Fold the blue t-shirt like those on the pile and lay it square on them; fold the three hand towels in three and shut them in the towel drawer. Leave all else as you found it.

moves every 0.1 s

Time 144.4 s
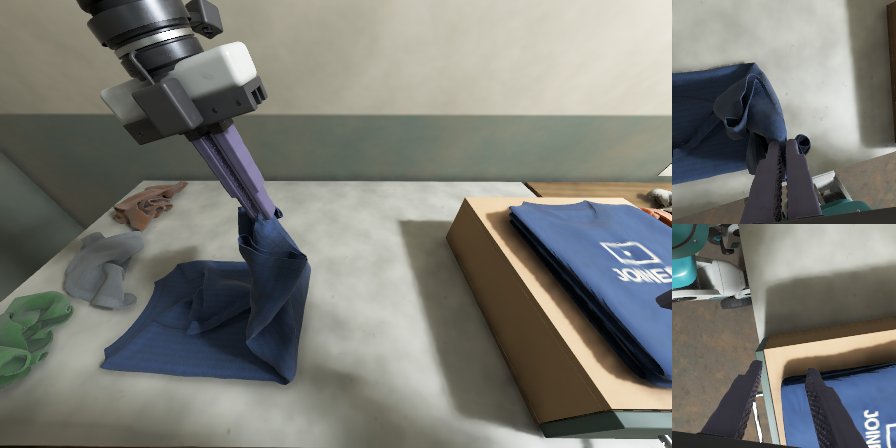C543 R585555266500600500531500595049e638523226 L477553306526597499597474497006e395503271 E500543

hold
hold
hold
hold
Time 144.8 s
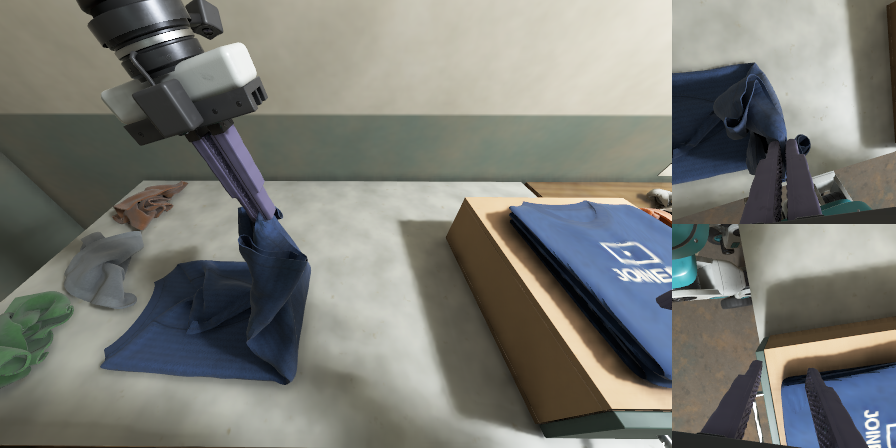C543 R584555266500600500531500595049e638523226 L477553306526597499596474497006e395503271 E500543

hold
hold
hold
hold
hold
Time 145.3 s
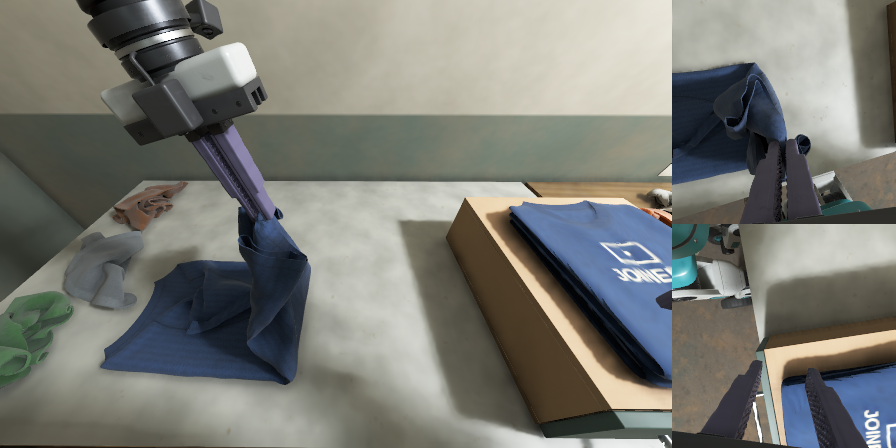C543 R584555266500600500531500595049e638523226 L477553306526597499596474497006e395503271 E500543

hold
hold
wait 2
L499500500 B500500498
R500500499 L498500499 B500500495
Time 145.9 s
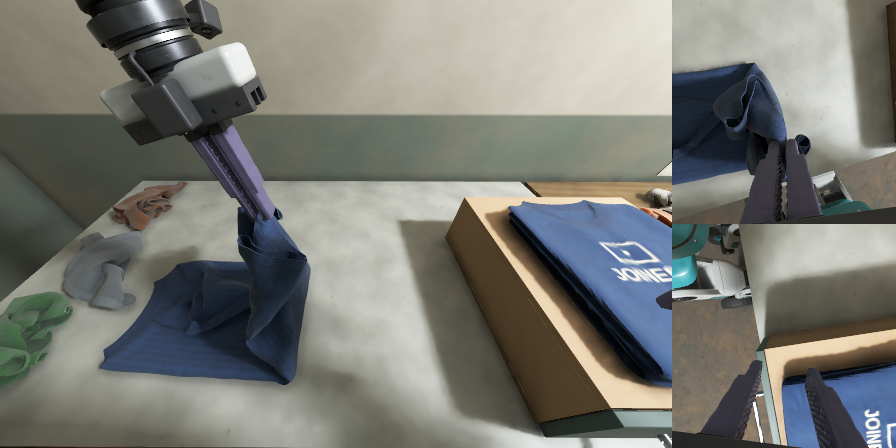C543 R584555266500600500531500595049e638523226 L477553306526597499596474497006e395503271 E500543

R500501499500501500500 L498500499500499500500 B500500492
R499501498 L497499499 B500500490
R499501498500501500500 L495500499500499500500 B500500488
R499501499500501500500 L493500498500498500500 B500500486
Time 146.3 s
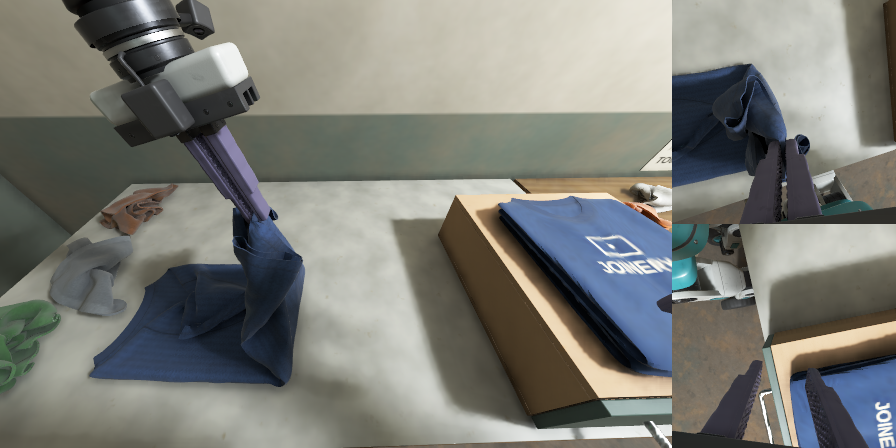C543 R584556265500600500532500595049e638523227 L475553305526596500596474499006e393504270 E500543

R500500499500501500500 L492500498500497500500 B500500483
R500500499500501500500 L491500497500497500500 B500500482
R500501499500501500500 L490500497500497500500 B500500481
R499501499500501500500 L488500497500497500500 B500500479
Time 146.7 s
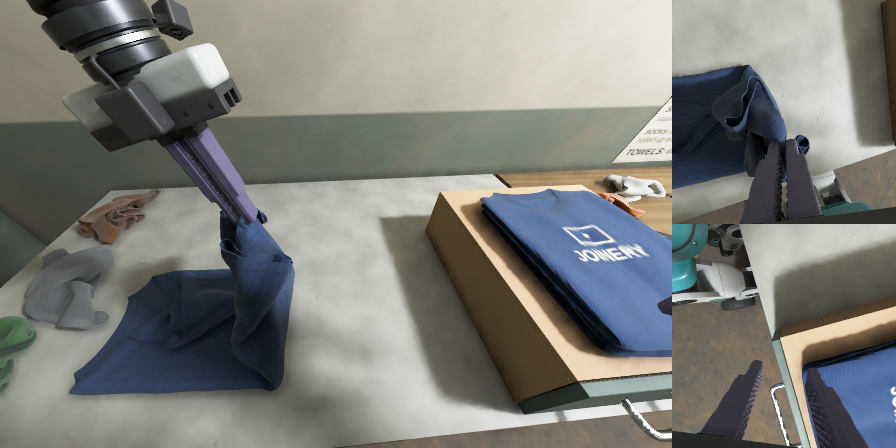C543 R584556265500600500534500594049e638524226 L472553304526596501596474503006e390505268 E500543

L488500496500496501500 B500500478
R500500499 L487499495500496501500 B500500478
R500500499 L486499495500496500500 B500500478
L486500495500496500500 B500500477
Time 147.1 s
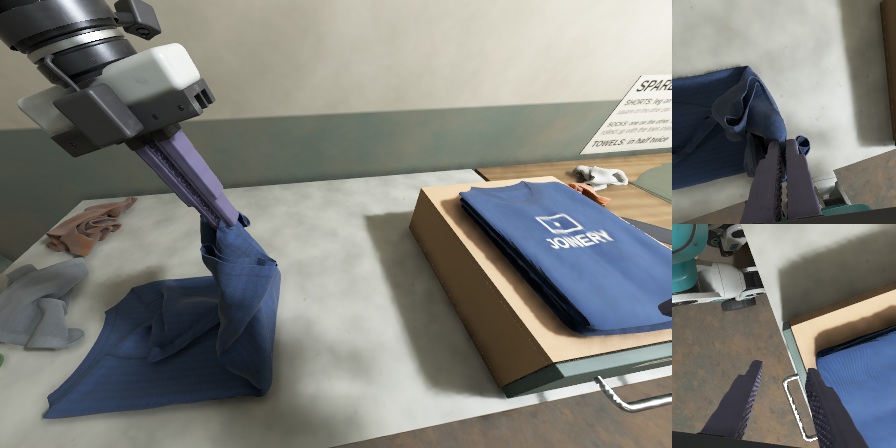C543 R584556264500600500534500594049e638524227 L465553302526597503596474510006e385507263 E500543

R500500500500501500500 L486500494499496500500 B500500477
L486500494499496500500 B500500478
L486500493500496500500 B500500479
L487500493500496500500 B500500480
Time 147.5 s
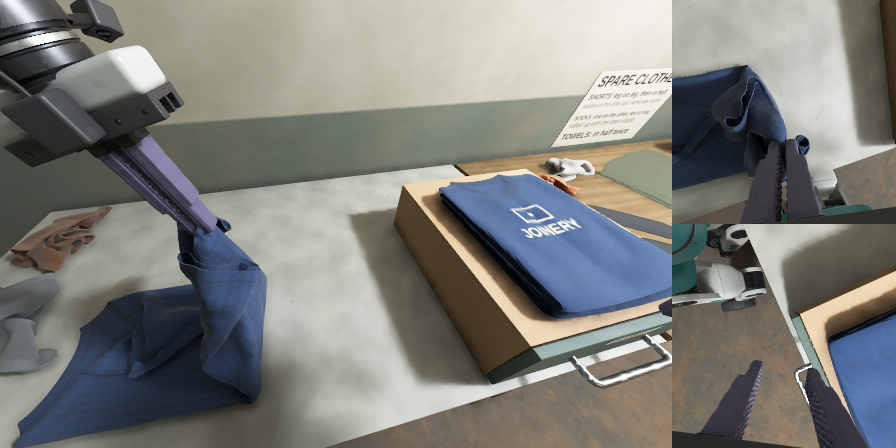C543 R584556264500600500535500594049e638524227 L459553299526596504595474516006e381509258 E500543

R500500501500499500500 L487500494500496500500 B500500481
L488500494500496500500e492502487 B500500483
R500499501 L489500494500496500500 B500500485
R500499501500499500500 L490499494500496501500 B500500487
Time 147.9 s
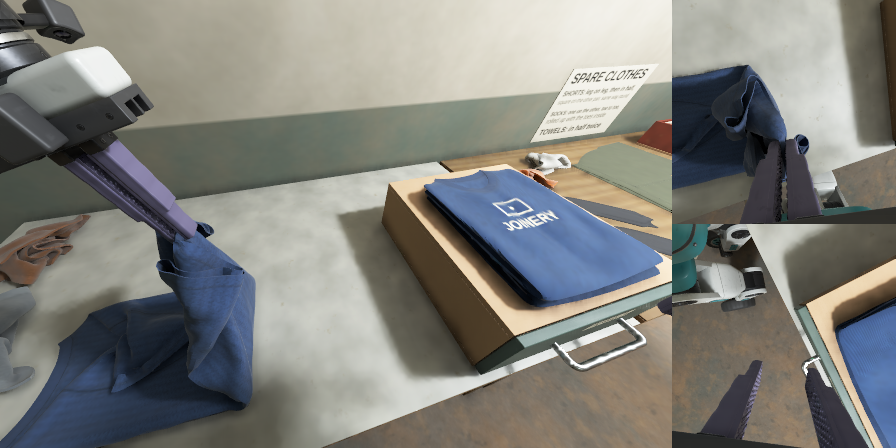C543 R584556265500600500534500594049e638524227 L454553296526596506594474522006e377511253 E500543

R501499501 L490500495499497501500 B500500489
L492500496500498500500 B500500491
R500499501500499500500 L494500496500498500500 B500500493
R500499501 L495499497500498500500 B500500496
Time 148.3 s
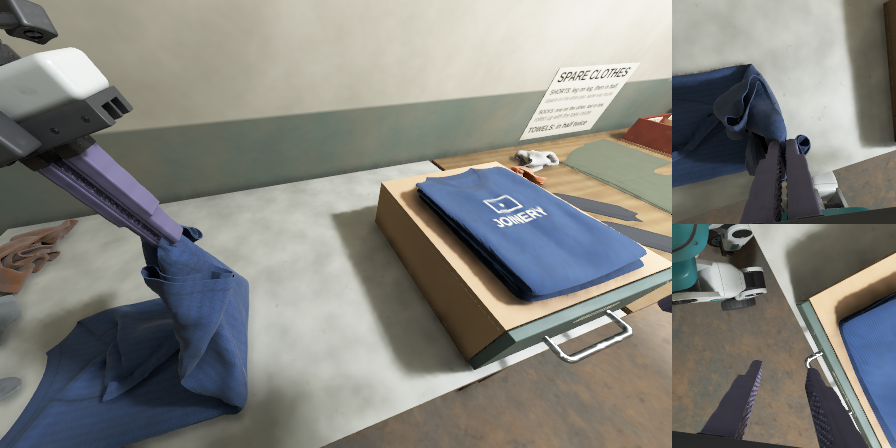C543 R584555265499600500533500595049e638524226 L451553295525597507593474525006e375513250 E500543

R501499502500499500500 L496500498
L496500498500499500500
R500500501500499499500 L497500498
R500500501
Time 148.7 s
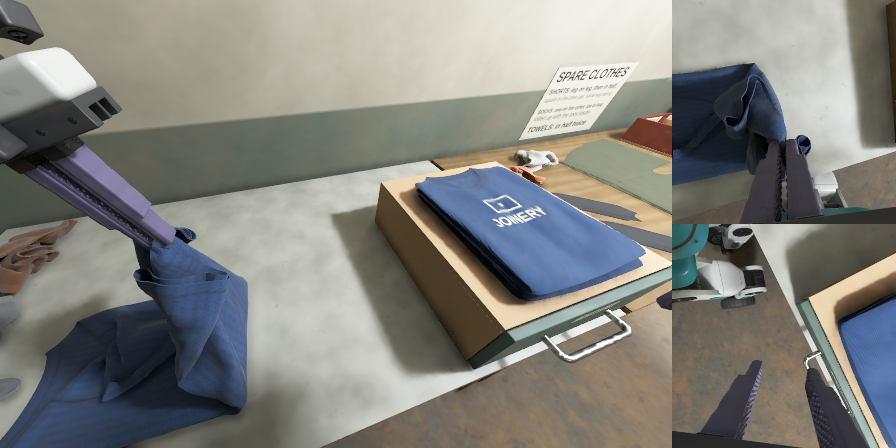C543 R584555266500600500531500595049e638523226 L449553294525597507593474527006e374514249 E500543

hold
L500500500
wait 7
L505502501
L511505503500500501500
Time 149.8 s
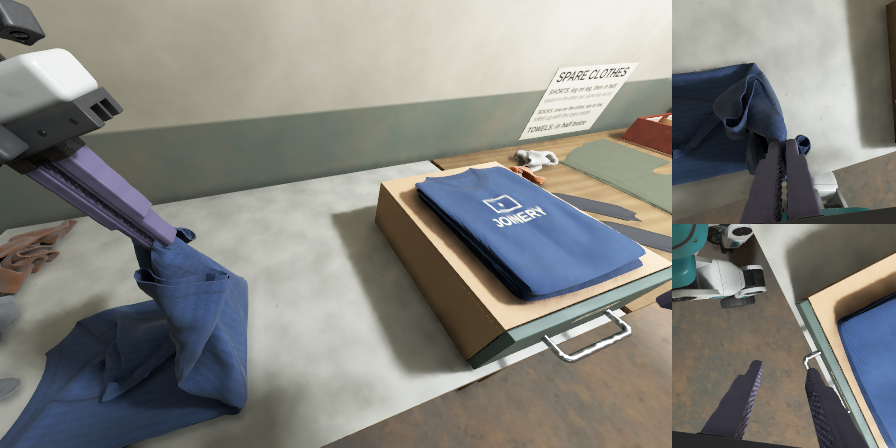C543 R584555266500600500531500595049e638523226 L450553294525597507593474527006e374513249 E500543

L518507505499500502500
L523509506499500502500
L524511506500500502500
L523512506500500502500
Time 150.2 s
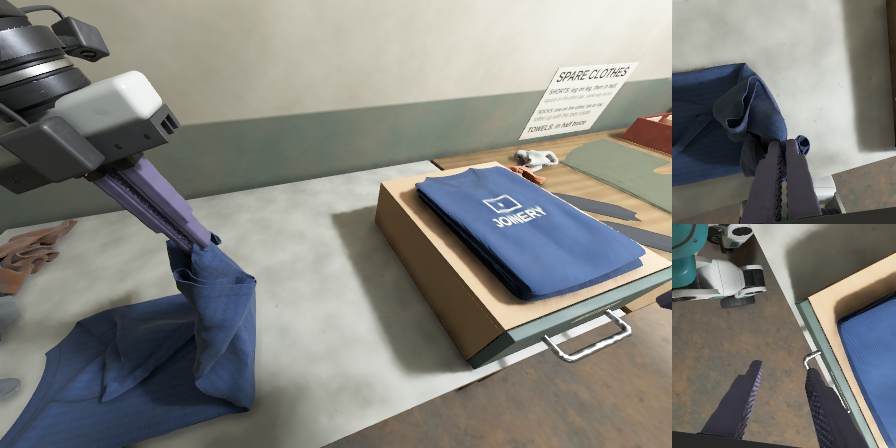C543 R584555266500600500531500595049e638523226 L459557296522597506594478527006e380509257 E500543

L523512506500500502500
L523512507499500502500e518490518
L522512507499499502500e519490517
L522513506500499502500e519492517
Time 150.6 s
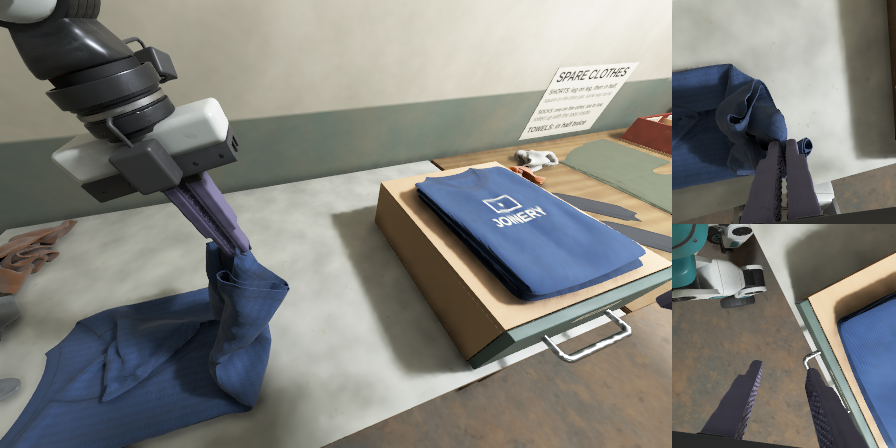C543 R584555266500600500531500595049e638523226 L469563299518598505594482528006e389505266 E500543

L522514506500500502500
L521514506
L521514506500500501500
L521514506500500502500
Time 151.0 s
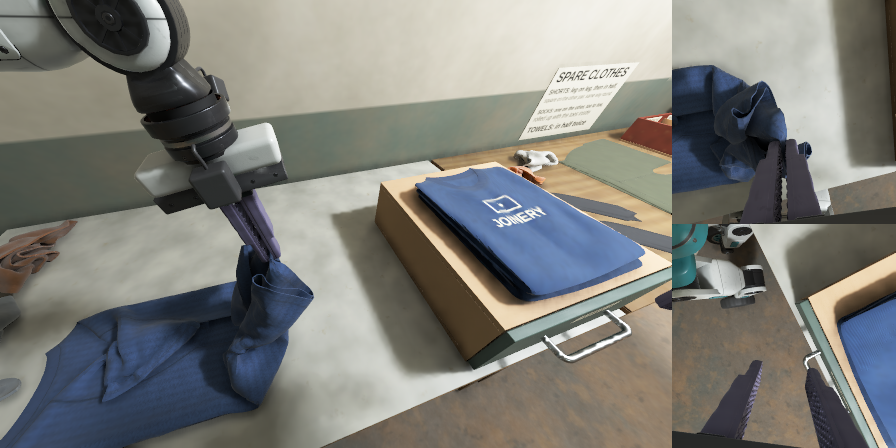C543 R584555266500600500531500595049e638523226 L479570302515599504595485528006e398503274 E500543

L521515506
L520516505500500500500
L519516505
L519517506e519501511
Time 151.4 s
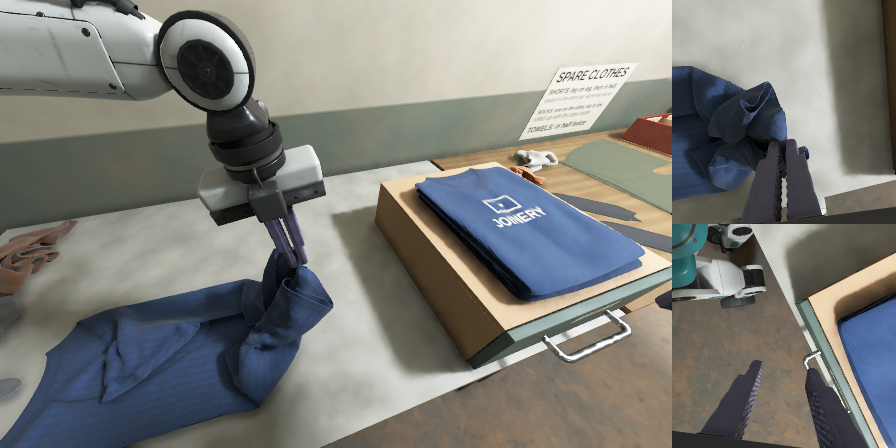C543 R584555266500600500531500595049e638523226 L488577304513599504595486528006e407504281 E500543

L519518506
L519518505
L519519505
L519519506
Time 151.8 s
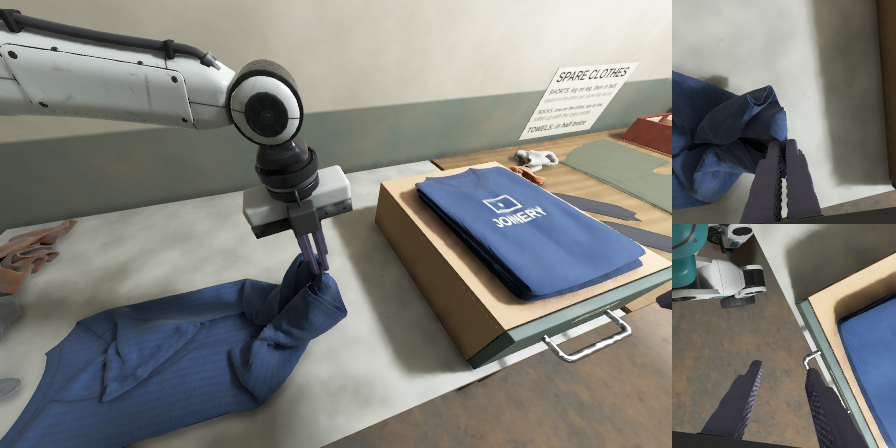C543 R584555266500600500531500595049e638523226 L496585307513599504595486528006e416506286 E500543

L518519505
L518520505
L518520505
L518520505
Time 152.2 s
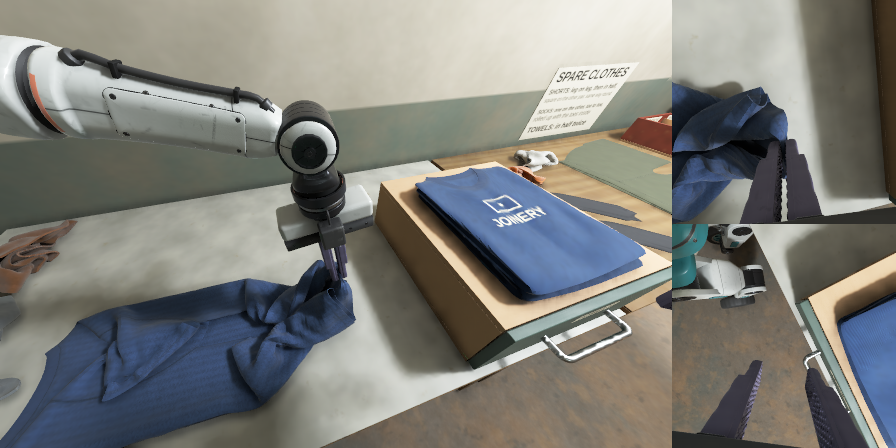C543 R584555266500600500531499595049e638523226 L505594309513599504595486528006e424510291 E500543

L517520505e519508507
L517520505e518507506
L517520504
L516521504
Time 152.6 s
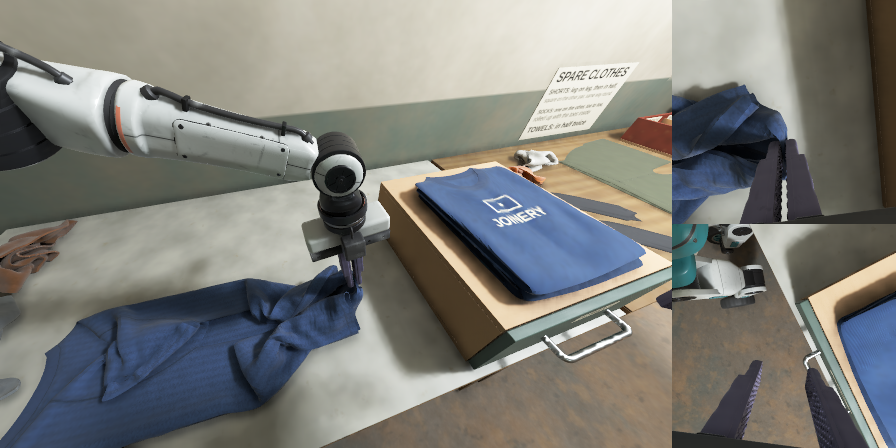C543 R584555266500600500531500595049e638523226 L511602311513599504595486528006e433514294 E500543

L515522505
L516521504
L516521504
L515521504
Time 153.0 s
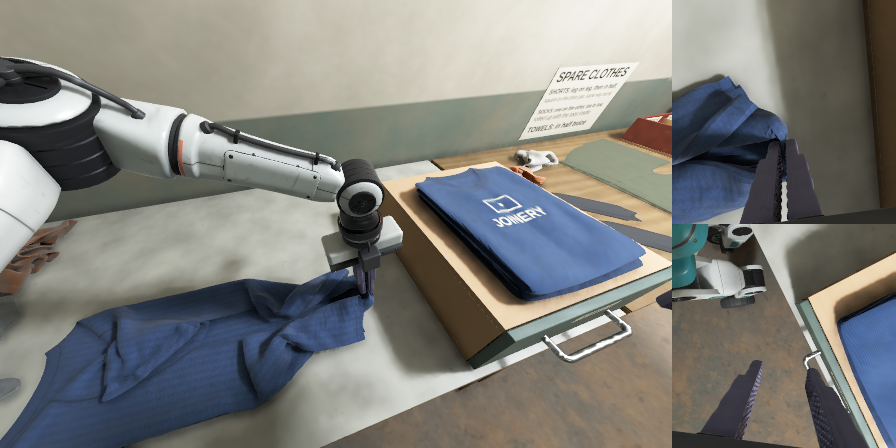C543 R584555266500600500531500595049e638523226 L519613313513599504595486528006e441521296 E500543

L512518504
L508512503
L504506501
hold
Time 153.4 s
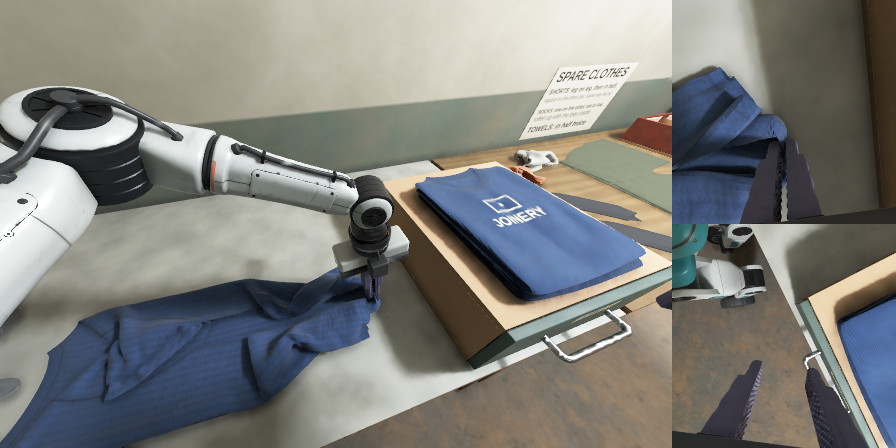C543 R584555266500600500531500595049e638523226 L523619314513599504595486528006e445525297 E500543

hold
hold
L501502501499500502500
L502504501498500505500
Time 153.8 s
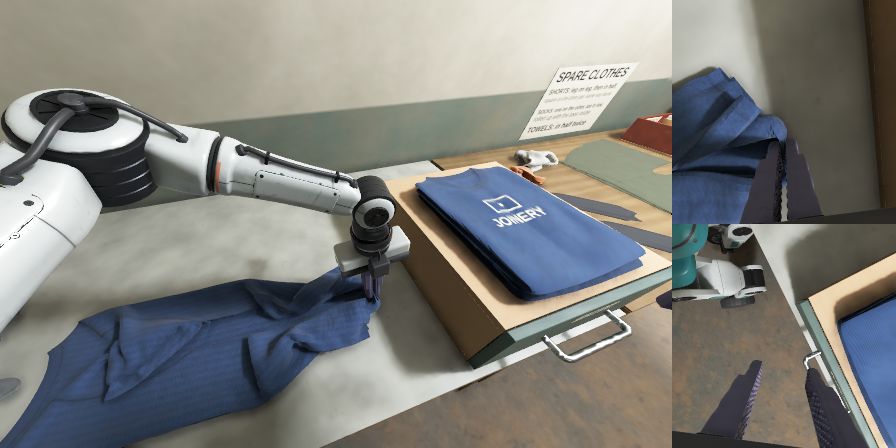C543 R584555266500600500531500595049e638523226 L523619314511599503595488528006e446525297 E500543

L503505500498500506500
L502505500499500506500e518500498
L501506501499500506500
L502505501499500505500
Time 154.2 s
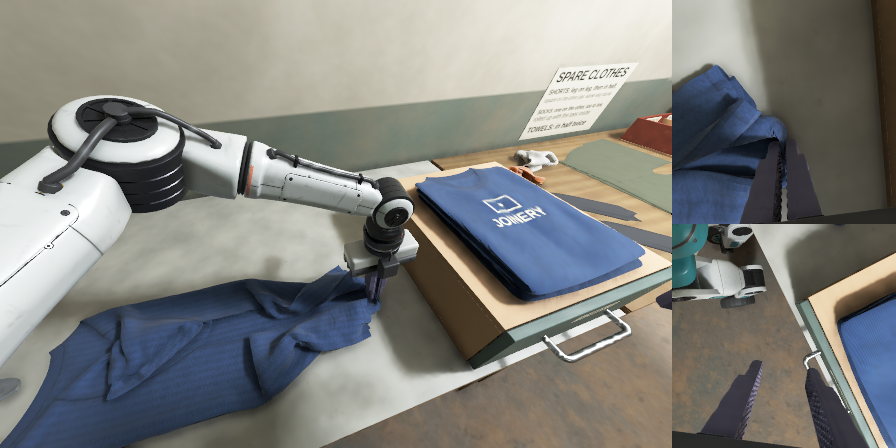C543 R584555266500600500531499595049e638523226 L524622314502600501596498528006e454527296 E500543

L502503500499500503500
hold
L500500500
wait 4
L500500500500500500530
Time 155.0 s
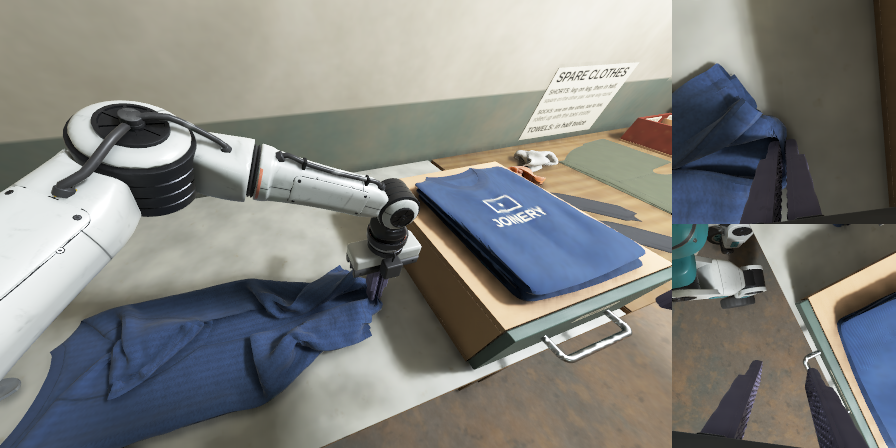C543 R584555266500600500531500595049e638523226 L524622314500600500596500528006e456528296 E500543

hold
hold
hold
hold
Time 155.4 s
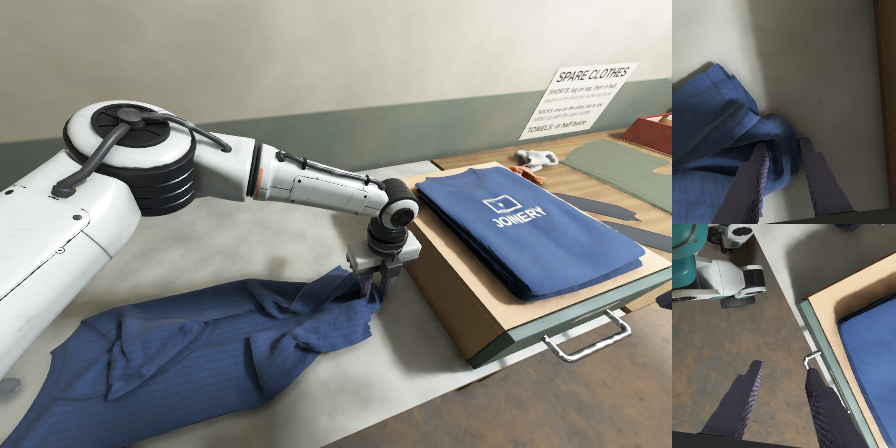C543 R584555266500600500531500595049e638523226 L524622314500600500596500528036e456528296 E500543

hold
hold
L501493500
L501485501500500500503
L501478502
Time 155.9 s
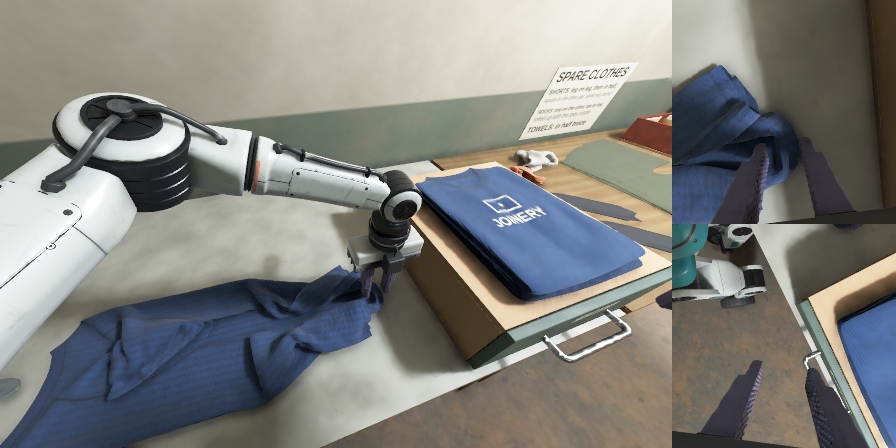C543 R584555266500600500531500595049e638523226 L525618315500600500596500528036e456526296 E500543

L500474502500500500505
L500473503
L498475504
L497476507e498487497
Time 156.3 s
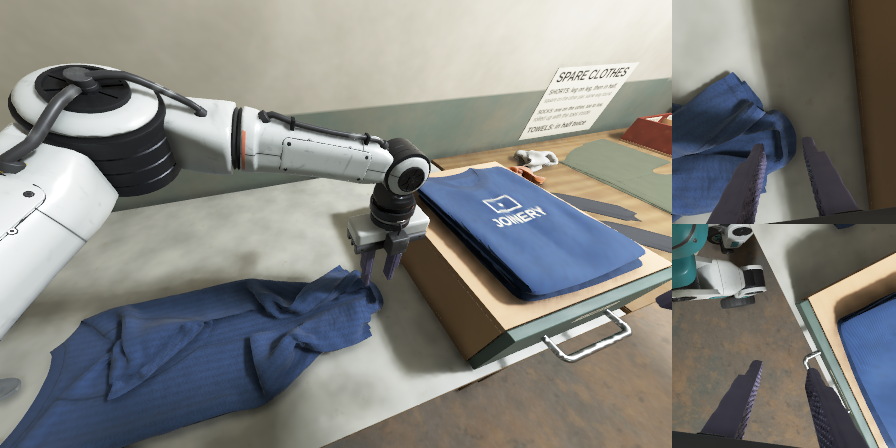C543 R584555266500600500531500595049e638523226 L524606316500600500596499528041e454521295 E500543

L495477510499500500504e497488497
L492477513
L490478515
L488480518
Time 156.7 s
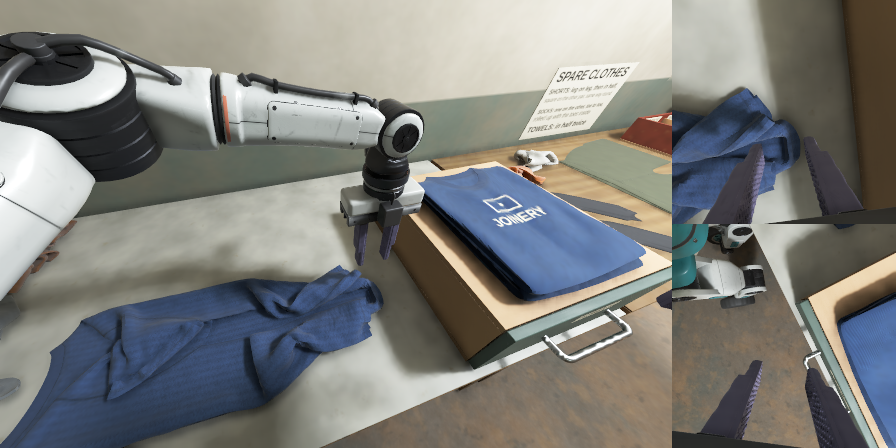C543 R584555266500600500531500595049e638523226 L520596322501600500596500528045e452516294 E500543

L487481520500500500504
L485482522
L483484523
L485488520
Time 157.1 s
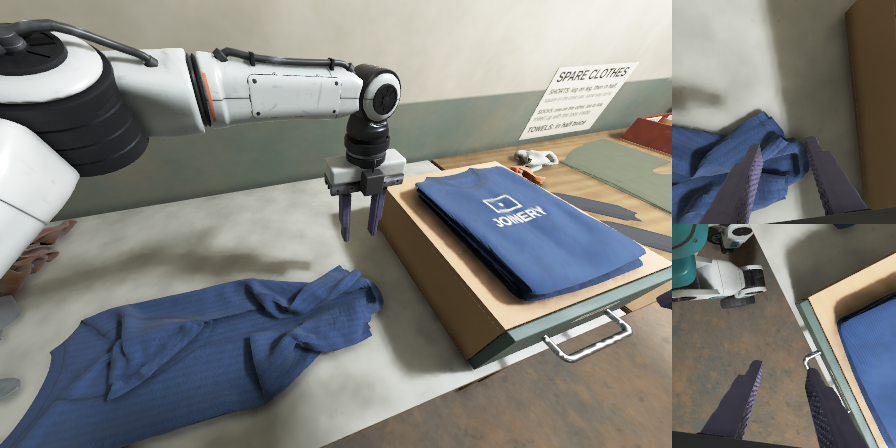C543 R584555266500600500531500595049e638523226 L514588332501600499596499528049e449515294 E500543

L490492515
L495496508
hold
hold
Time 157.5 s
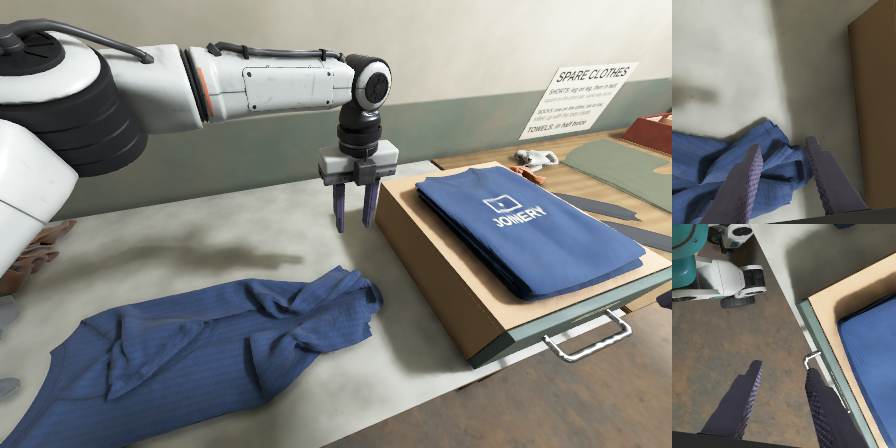C543 R584555266500600500531500595049e638523226 L512587335501600499596500528049e448515294 E500543

R494502502500497500500 L499501500
R488503504500493500500 L499502501
R482505506500489500500e496488511 L498503501
R477507507500487500500e494487518 L498504500
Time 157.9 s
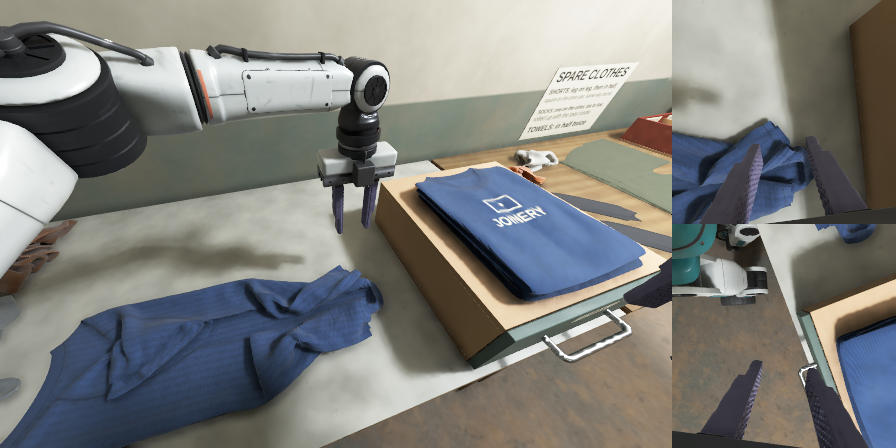C543 R578557268501600500519500598049e637519229 L511588335500600500596500528049e448516295 E500543

R476509508500486500500e493486519 L498505500
R476508508500485501500e491486519 L498505500
R476508508500485501500 L498505500
R477509508500485501500 L498505500
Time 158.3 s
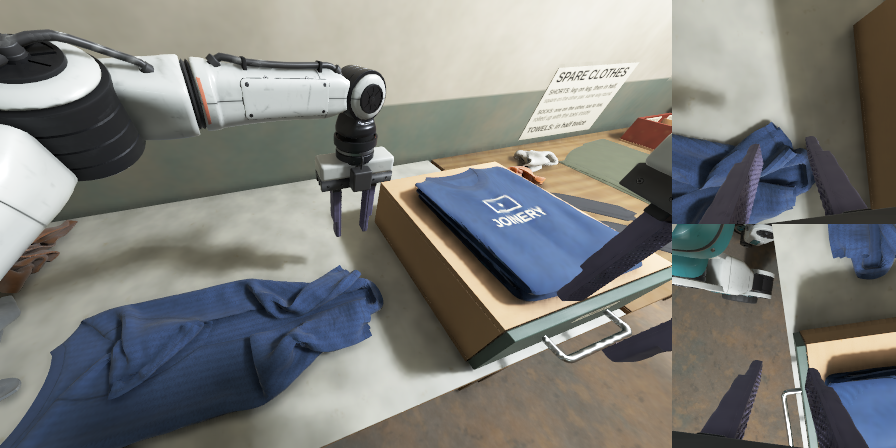C543 R567561272501600500496500600049e633512238 L510590335500600500596500528049e447517295 E500543

R477509508500485501500 L498505500
R478509508501486501500 L498504500
R479510508501486500500 L498504500
R479510507500485500500 L498505500
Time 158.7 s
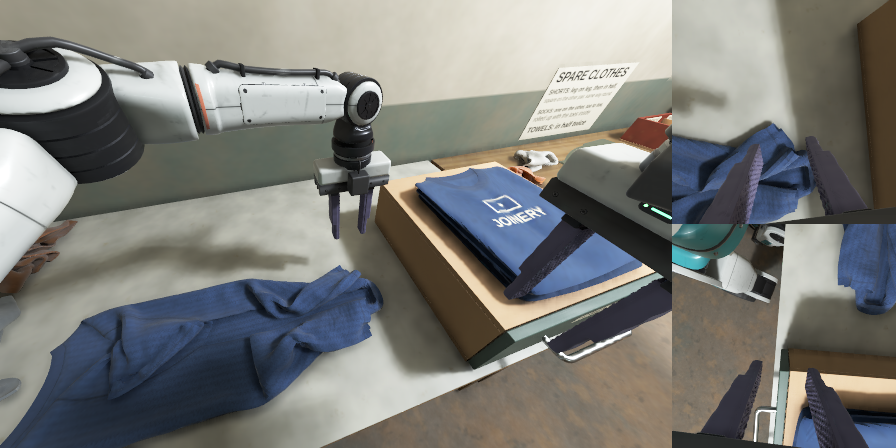C543 R558565275501600500473500596049e627506246 L509592335500600500596500528049e446517295 E500543

R480510507500485501500 L497505500e500498500
R481511507500486501500 L498505500
R481511507500486501500e486492516 L499504500
R481511507500485501500 L497505500500500500497
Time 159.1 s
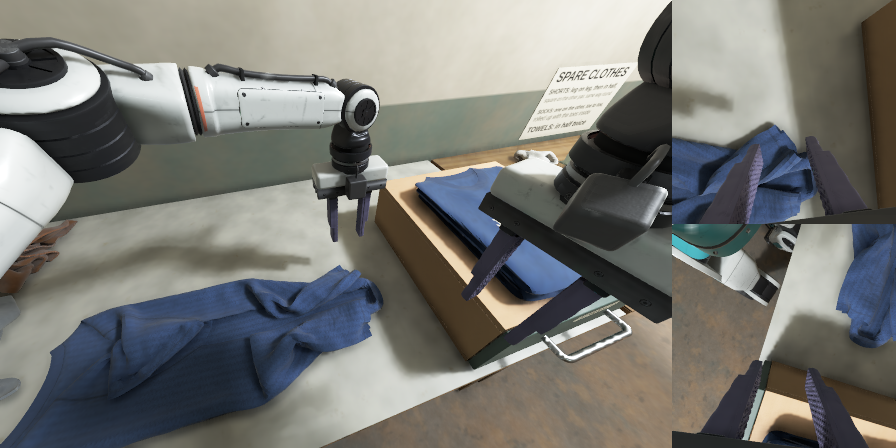C543 R549570279500600500452500588049e621502255 L508594335500600500596500528049e445517295 E500543

R482511507500485500500 L497505500500500500497
R483511507500486500500 L498505500500500500497
R484511506500486501500 L499506499
R485512506501485501497 L499506499
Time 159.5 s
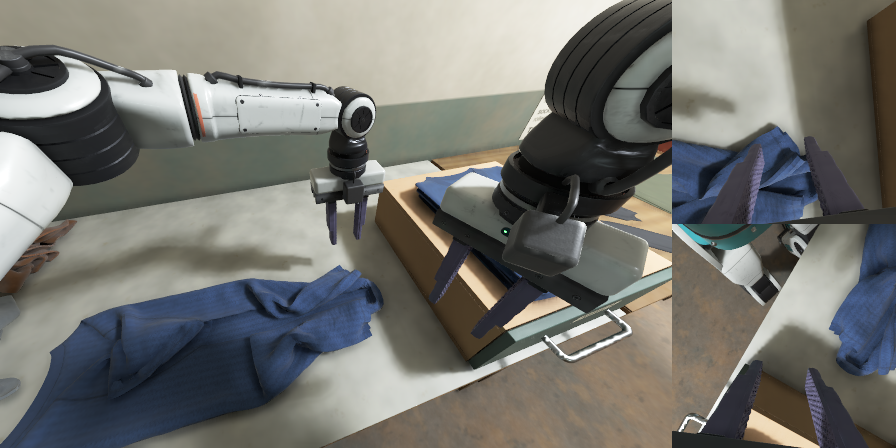C543 R541575281500600500434500575049e615501263 L507596335500600500596500528046e444518295 E500543

R485513506501485501500 L498505500
R485512506500486500500e486500515 L498505500
R486512506500486500500e486500514 L498505499
R488512506500485500500e488503514 L498505499
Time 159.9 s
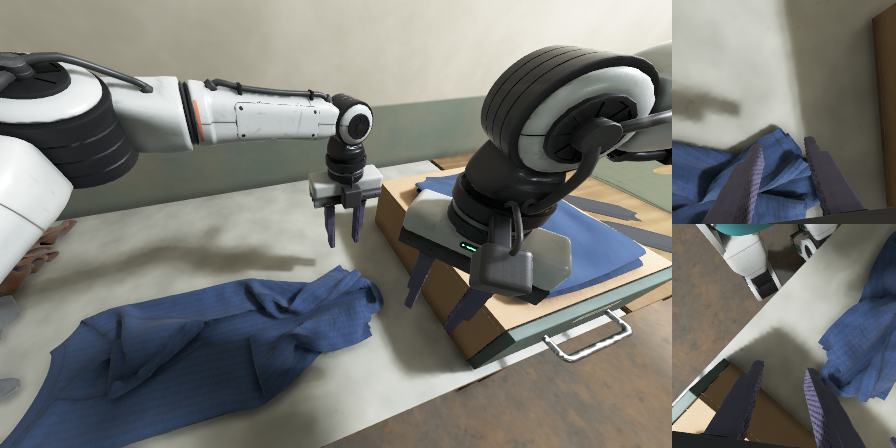C543 R535581284500600500418500558046e609502270 L507599335500600500596500528046e443519296 E500543

R488513505500485501500e489505513 L499505500
R488514505500486501500 L499506500
R488514505500486500500 L498506499
R488514506501485500500 L498505499
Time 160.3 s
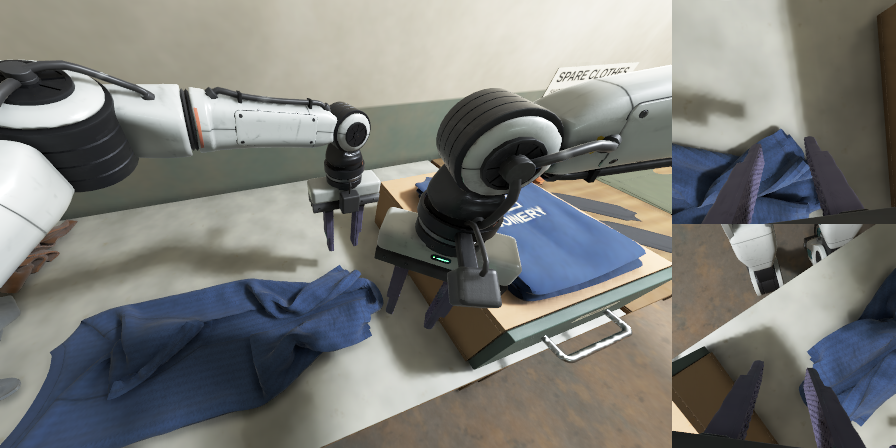C543 R530587286500600500407500538046e603504276 L506601334500600500596500528046e443520296 E500543

R489514505501485500500 L498505499
R490515505500486500500 L498506499
R490516505500486500500 L498506499
R490516505500485501500 L499506499
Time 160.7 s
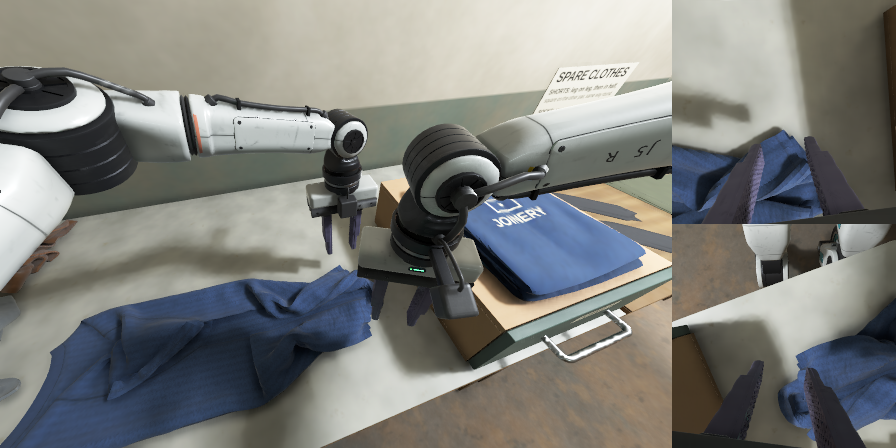C543 R525594289500600500401500516046e598508282 L505604334500600500596500528046e442521296 E500543

R491516504500485501500 L499506499
R492516504500486500500e489507509 L499506499
R492517504501486500500e489506508 L498506499
R492517504501485500500 L498506499
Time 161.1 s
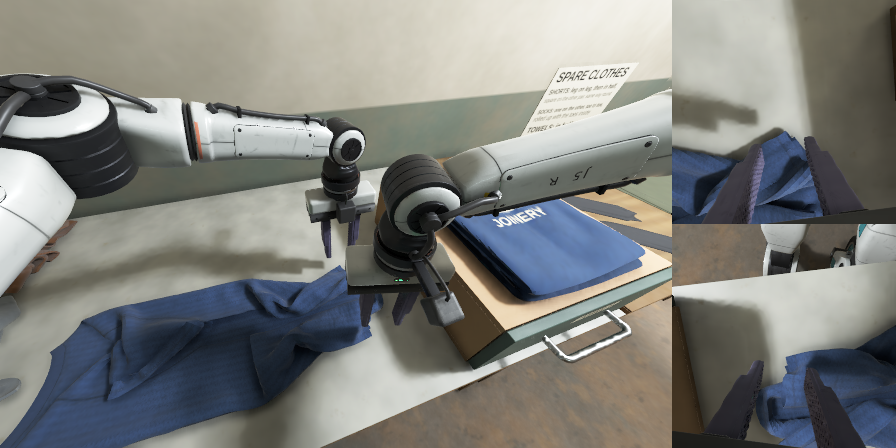C543 R521602291500600500400500493046e594512286 L504607334500600500596500528046e441523297 E500543

R493517504500485500500 L499506499
R493517504500486501500 L499506499
R495514503500489501500 L499505499
R497510502500492500500 L499503499
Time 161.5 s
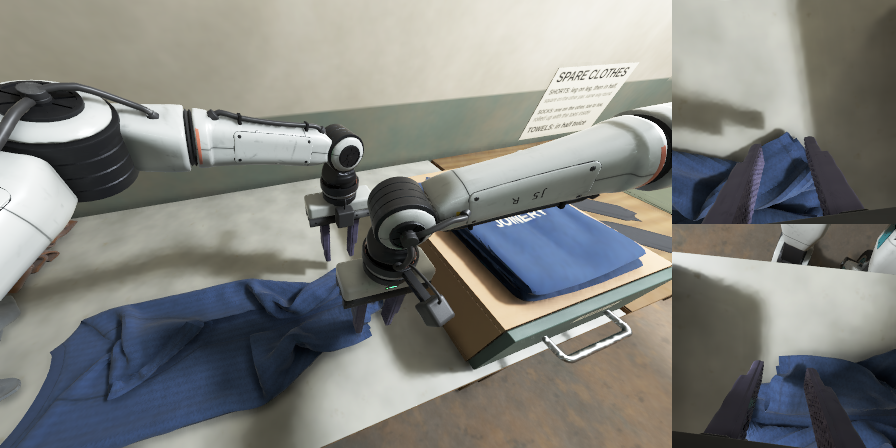C543 R519608292500600500404500474046e590517289 L504609333500600500596500528046e440524297 E500543

hold
R500501500
R500500500
hold
L500501500500499500500
R499502499 L500502499500496500500
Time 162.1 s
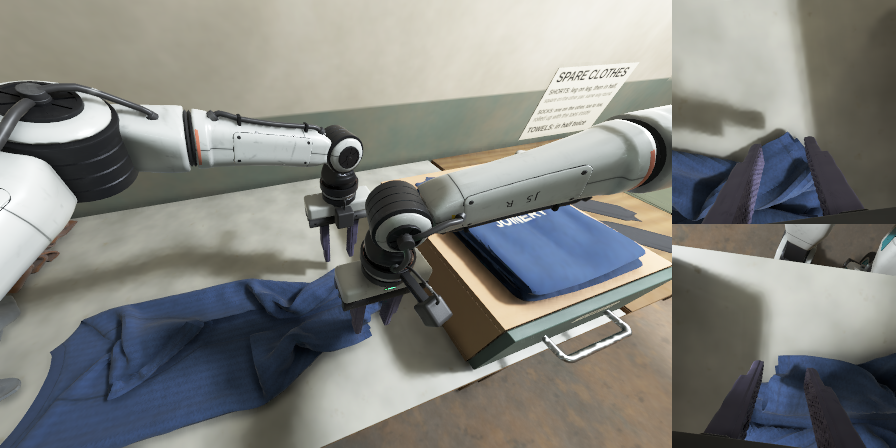C543 R518609292500600500404500472046e590518290 L504609333500600500596500528046e440524297 E500543

R499504499 L499503497500493500500
R498506499 L498506496500490500500
R497508499 L498509495500487500500
R498510499 L498511495500485500500e500499500
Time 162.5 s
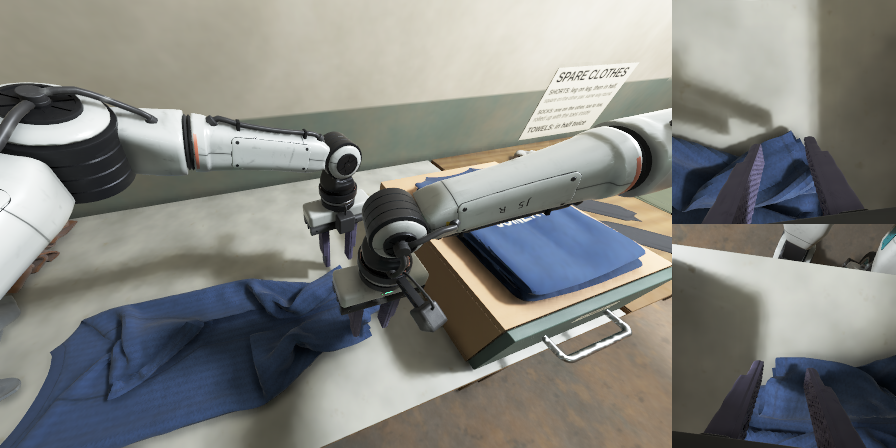C543 R517612292500600500404500472046e589519291 L503612331500600500590500543046e439524297 E500543

R499512499 L499511497500486500500
R499513500 L500512498500490500500
R499514500 L500515499500495500500
R500515500 L500516500
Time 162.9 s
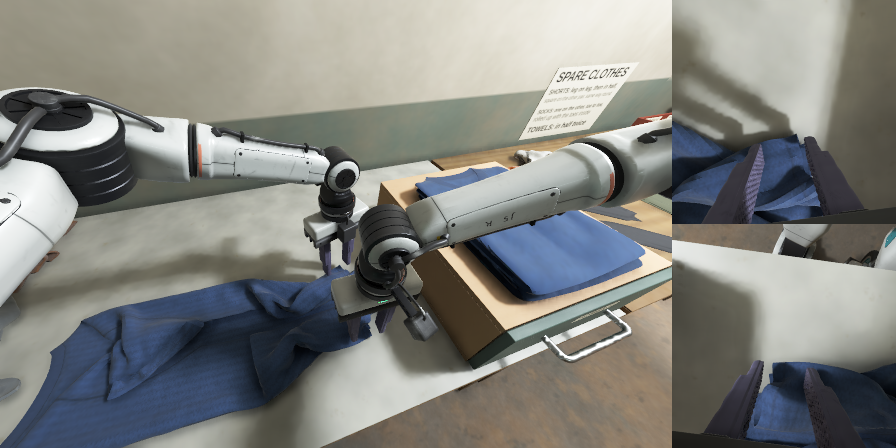C543 R517617292500600500404500472046e587523292 L503617330500600500583500556046e440526297 E500543

R500516500e495507503 L500516500
R500514500e497504502 L500514500
R500511500 L500511501
L500506500500500500497
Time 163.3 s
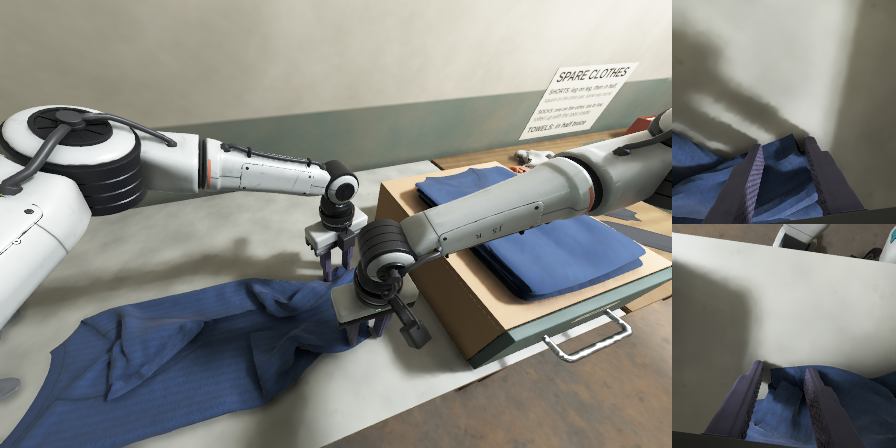C543 R517623292499600500404500472045e586525293 L503623331500600500583500556046e441529298 E500543

hold
hold
hold
hold
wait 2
